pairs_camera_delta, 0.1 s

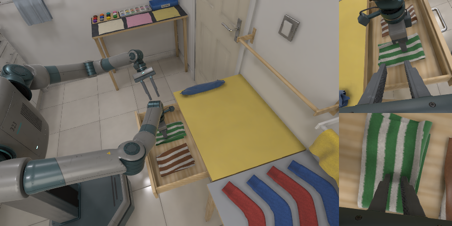R -30 130 1159, 16 61 78, 29 72 -63, 24. L -92 -98 1126, 41 90 15, -91 40 6, 39. Base. Camera 1641, -9 -63 -77

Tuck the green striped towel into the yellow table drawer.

R: position x=+0 y=+2 z=+1 | L: position x=+0 y=+0 z=+0 | base forward=+0 left=+0 turn_left=+0.0
